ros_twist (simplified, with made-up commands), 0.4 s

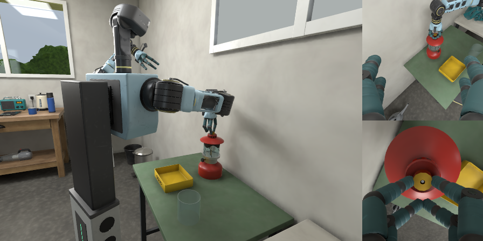R 572 -78 285, 0 -1 -100, -98 -18 0, 20, tips 19 -18 130, 19 18 131, -19 6 127, -19 -6 127. L 469 341 675, 35 -71 -62, -92 -39 -7, 112, tips 19 66 131, 19 -66 131, -19 -66 131, -19 66 131. Base. Camera -348 -670 600, 72 65 -23, 67 -74 2

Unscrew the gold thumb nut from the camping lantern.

right_twist: {linear: {x: -0.026, y: -0.027, z: 0.005}, angular: {x: 0.00, y: 0.00, z: 2.02}}
right_gripper: {position: 0.006}
right_thumb: {thumb_x: 0.000, thumb_y: -0.009, thumb_z: 0.004}
right_index: {index_x: 0.000, index_y: 0.018, index_z: 0.008}
right_middle: {middle_x: 0.000, middle_y: 0.018, middle_z: 0.006}
right_ring: {ring_x: 0.000, ring_y: -0.018, ring_z: 0.006}
left_twist: {linear: {x: 0.000, y: 0.000, z: 0.000}, angular: {x: 0.00, y: 0.00, z: 0.00}}
left_gripper: {position: 0.112}
left_thumb: {thumb_x: 0.000, thumb_y: 0.000, thumb_z: 0.000}
left_index: {index_x: 0.000, index_y: 0.000, index_z: 0.000}
left_middle: {middle_x: 0.000, middle_y: 0.000, middle_z: 0.000}
left_ring: {ring_x: 0.000, ring_y: 0.000, ring_z: 0.000}
cmd_vel: {linear: {x: 0.000, y: 0.000}, angular: {z: 0.000}}
